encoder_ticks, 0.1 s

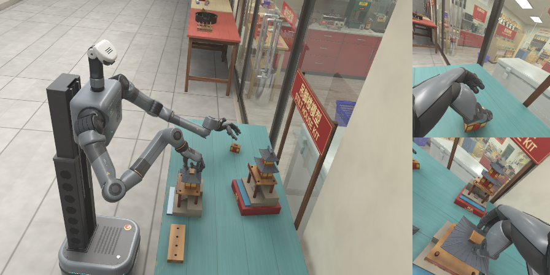R joints 28 41 -33 127 25 -93 52, 540 -135 233, 1 1 -100, 100 4 1, 38, tips 16 20 124, 26 75 125, 6 74 125, -13 40 66. L joints 34 34 -32 56 -13 -41 141, 789 393 120, 77 -20 -61, -25 -97 -1, 53, tips 16 -12 124, 27 -81 125, 6 -81 125, -13 -40 67. Torso joints 708. Base. Camera 561 -1429 1273, 2 84 -55, 99 5 11
2361,2519,1677,3496,2336,986,2644,38,16,20,124,26,75,125,6,74,125,-13,40,66,2436,2433,1689,2688,1896,1579,3647,53,16,-12,124,27,-81,125,6,-81,125,-13,-40,67,708,0,0,2048

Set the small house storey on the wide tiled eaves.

2347,2526,1757,3511,2397,980,2636,40,16,19,124,26,74,124,6,76,125,-13,40,66,2435,2415,1686,2647,1860,1607,3678,54,17,-11,124,26,-81,125,6,-82,125,-13,-40,67,708,0,0,2048
